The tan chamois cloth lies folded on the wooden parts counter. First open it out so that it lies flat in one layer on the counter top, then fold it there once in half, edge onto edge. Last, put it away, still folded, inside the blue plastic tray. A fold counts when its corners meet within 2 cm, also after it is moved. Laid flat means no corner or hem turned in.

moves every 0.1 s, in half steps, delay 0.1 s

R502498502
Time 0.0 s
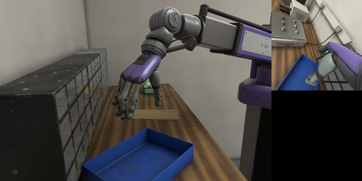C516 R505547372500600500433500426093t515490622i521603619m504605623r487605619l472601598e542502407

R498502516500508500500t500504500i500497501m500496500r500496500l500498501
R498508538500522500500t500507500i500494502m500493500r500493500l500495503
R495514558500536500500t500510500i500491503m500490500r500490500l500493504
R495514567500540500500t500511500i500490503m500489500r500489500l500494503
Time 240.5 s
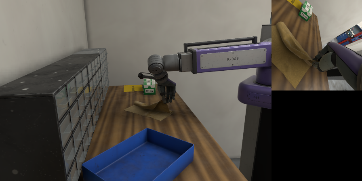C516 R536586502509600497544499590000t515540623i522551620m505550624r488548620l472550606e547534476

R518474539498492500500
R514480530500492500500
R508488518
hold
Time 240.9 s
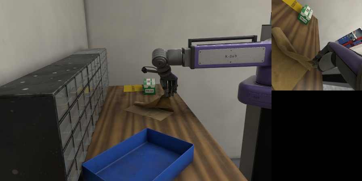C516 R539581510510599496539500592000t515540623i522551620m505550624r488548620l472550606e552530482

hold
hold
hold
R494506489500504500500
R489514477502508500500
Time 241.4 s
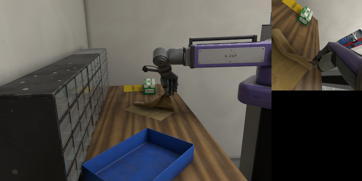C516 R539580510509599496538500592000t515540623i522551620m505550624r488548620l472550606e552530482

R482520463502510500500
R481524457502512498500
R479526454502514498500
R477528454502514500500
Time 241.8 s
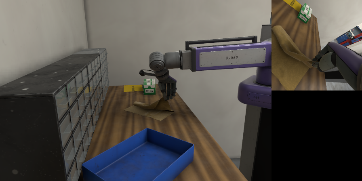C516 R536585504510600497545498589000t515540623i522551620m505550624r488548620l472550606e548533478

R477530456500514500500
R477530456500514500500
R479530456502514500500
R479532458502514500500
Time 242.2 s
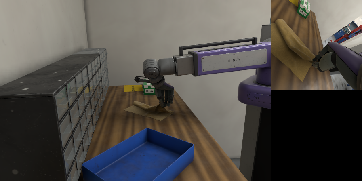C516 R531590495509600498553497585000t515540623i522551620m505550624r488548620l472550606e541538471

R480534461500510500500
R481534465500506500500
R485530474
R488524481
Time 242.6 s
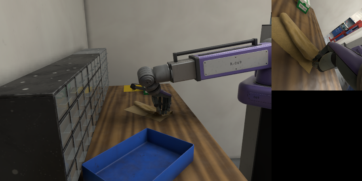C516 R528596488509600498558496581000t515540623i522551620m505549624r488548620l472550606e535544465

R494514490
hold
hold
R500498500
hold
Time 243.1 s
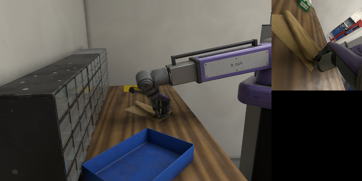C516 R526600486509600498558496581000t515540623i522551620m505549624r488548620l472550606e533547463

hold
R499500496
R495502493
R494504490
R493504492
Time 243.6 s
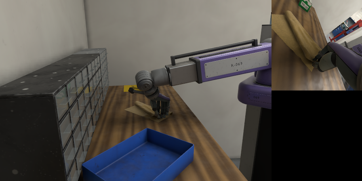C516 R526600485509600498558496581000t515540623i522551620m505549624r488548620l472550606e533547463

R497502495
hold
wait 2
Rt502513494i499496498m499499498r500504500l499504501
Rt501501497i499505501m499507500r500509500l499510502
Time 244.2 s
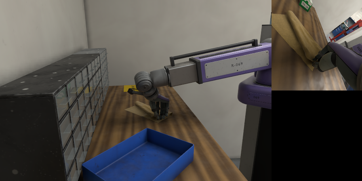C516 R525601484509600498558496581000t515540623i522551620m505549624r488548620l472550606e532547462

Rt500492499i500512503m499513499r500514500l500513502
Rt501490499i500513503m500512500
Rt500490500i500510502m500510499
Rt500495500i500504500m500504499r500505500l501505500
